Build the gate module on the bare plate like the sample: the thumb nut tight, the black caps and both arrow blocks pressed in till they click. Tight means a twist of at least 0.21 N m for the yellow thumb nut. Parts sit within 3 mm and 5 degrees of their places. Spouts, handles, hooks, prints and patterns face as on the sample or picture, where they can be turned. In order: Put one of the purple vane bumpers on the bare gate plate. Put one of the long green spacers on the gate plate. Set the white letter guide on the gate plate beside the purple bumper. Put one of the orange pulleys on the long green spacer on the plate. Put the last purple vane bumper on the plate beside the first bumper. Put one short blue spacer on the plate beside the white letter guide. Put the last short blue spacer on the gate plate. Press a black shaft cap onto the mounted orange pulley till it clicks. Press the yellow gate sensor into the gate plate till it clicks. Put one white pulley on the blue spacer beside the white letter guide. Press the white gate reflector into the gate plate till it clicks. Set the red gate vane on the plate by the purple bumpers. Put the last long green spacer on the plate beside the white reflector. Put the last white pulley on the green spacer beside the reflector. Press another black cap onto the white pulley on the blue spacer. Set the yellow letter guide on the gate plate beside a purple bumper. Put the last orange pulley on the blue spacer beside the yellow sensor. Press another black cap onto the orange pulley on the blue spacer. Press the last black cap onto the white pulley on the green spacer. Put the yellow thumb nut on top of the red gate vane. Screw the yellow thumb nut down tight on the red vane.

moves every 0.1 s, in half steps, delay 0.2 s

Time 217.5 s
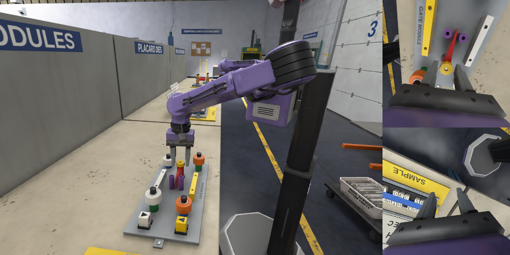C520 R559571587500600500545500411050e642513600 L492594406500600500400500499041e554504362

L500500500500380500500e502518496
L500500500500380498500
L500500500500402498500
L500500500500442500500
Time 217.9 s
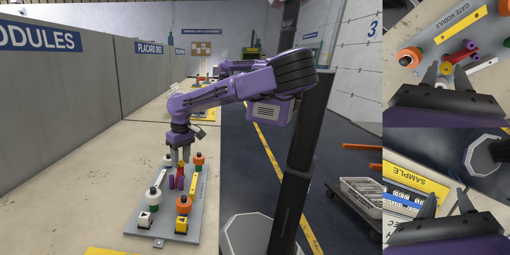C520 R559571587500600500545500411050e642513600 L492594406500600500430500429041e555508361

hold
hold
L502500500500502500460
hold
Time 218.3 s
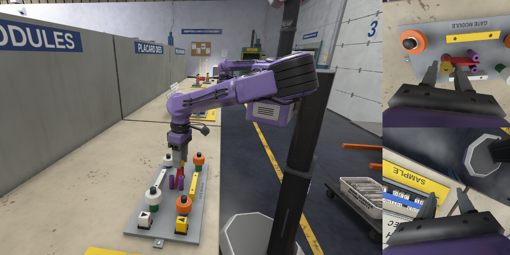C520 R559571587500600500545500411050e642513600 L492594406500600500459500409041e556510360

L500500500
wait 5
L500502500
hold
hold
L500502500500544500500
L500502500500590500500e496484504
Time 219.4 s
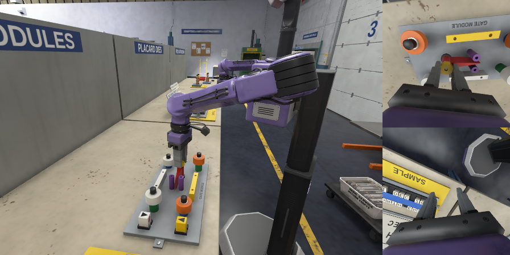C520 R559571587500600500545500411050e642513600 L492594406500600500458500409029e556510360

L500502500500620500500
L500502500500626500500e494476506
L500502500500626500500
L500502500500628500500
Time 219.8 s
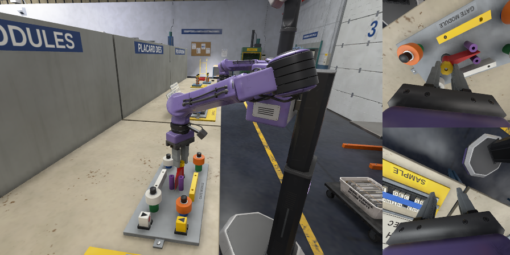C520 R559571587500600500545500411050e642513600 L492594406500600500423500436029e555508361

L500502500500626500500e494480506
L500502500500626500500
L500502500500626500500e492478508
L500502500500626502500
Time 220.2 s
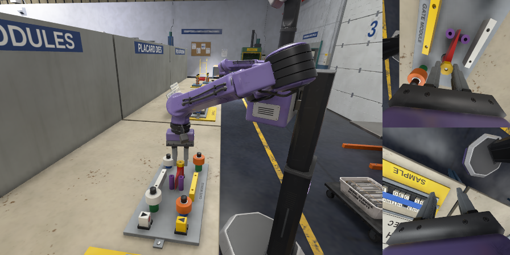C520 R559571587500600500545500411050e642513600 L492594406500600500401500512029e554505362

L500502500500626502500
L500502500500626502500e498484506
L500502500500626502500
L500502500500626502500e496482508
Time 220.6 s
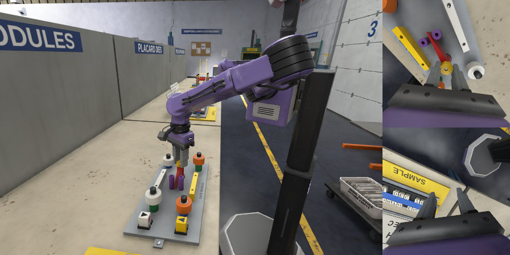C520 R559571587500600500545500411050e642513600 L492594406501600500440501580029e553501363

L500502500500626502500
L500502500500626502500e496484508
L500502500500626502500
L500502500500626502500e498486506
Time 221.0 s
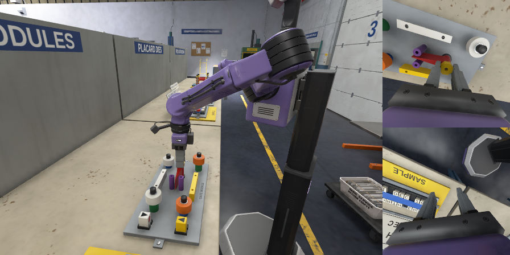C520 R559571587500600500545500411050e642513600 L492594406500600499517500599029e552498364

L500500500500624502500
L500500500500618502500e498488506
L500500500502580500500
L500500500502540500500
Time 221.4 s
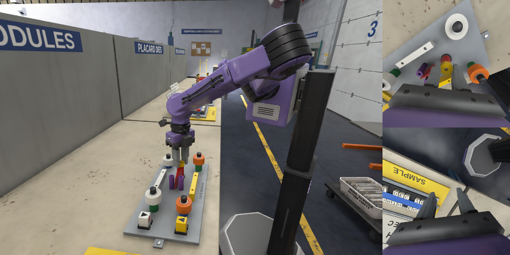C520 R559571587500600500545500411050e642513600 L492594406500600499583500556029e551496366

hold
hold
hold
L500500500500504500514
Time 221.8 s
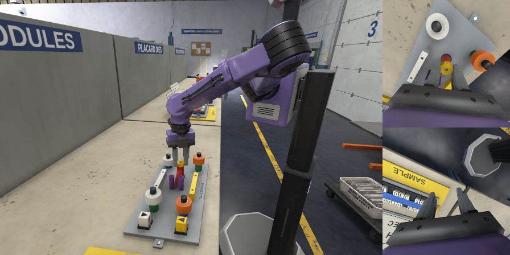C520 R559571587500600500545500411050e642513600 L492594406500600500597500525029e551495366

hold
hold
hold
L500494500
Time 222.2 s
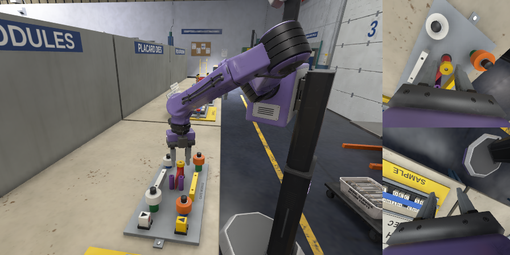C520 R559571587500600500545500411050e642513600 L492594406500600500597500524043e551495366

L500480500
L498456496500500500507
L494430490e536478506
L482416472e538476508
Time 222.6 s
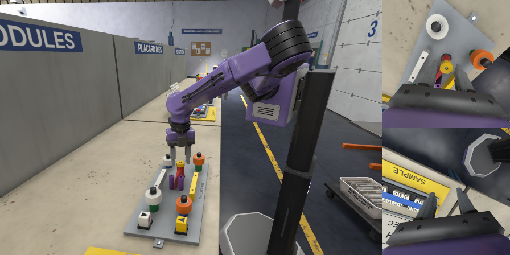C520 R559571587500600500545500411050e642513600 L492592406500600500597500523050e552495366

L464414450e530478508
L447426426e514488504
L435446409e494494504
L431468403500500500500e480500502
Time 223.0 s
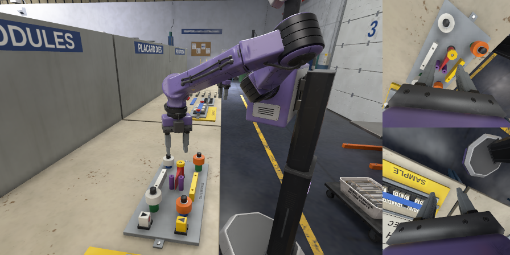C520 R559571587500600500545500411050e642513600 L488577399500600500597500523050e558491367

L435482409e470506500
L447492426e470508500
L462496446
L476500468
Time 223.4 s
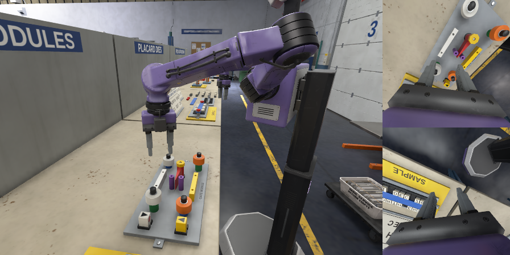C520 R559571587500600500545500411050e642513600 L476571382500600501597500523050e556491368

L490500486
L498500496
hold
hold
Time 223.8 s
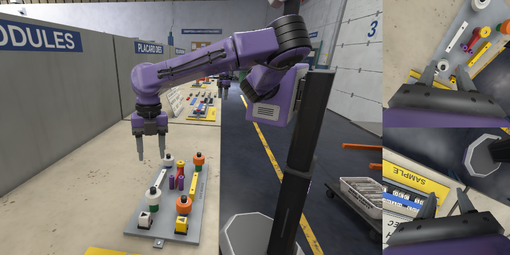C520 R559571587500600500545500411050e642514600 L472571376500600500597500523050e552492368

L500500500
hold
hold
hold
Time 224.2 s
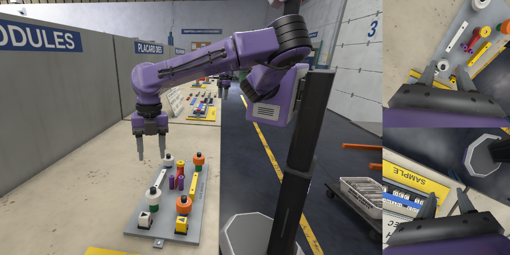C520 R559571587500600500545500411050e642513600 L472571376500600500597500523050e552492368

hold
hold
hold
hold
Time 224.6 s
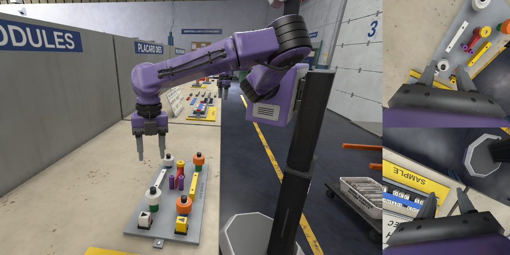C520 R559571587500600500545500411050e642513600 L472571376500600500597500523050e552492367

done
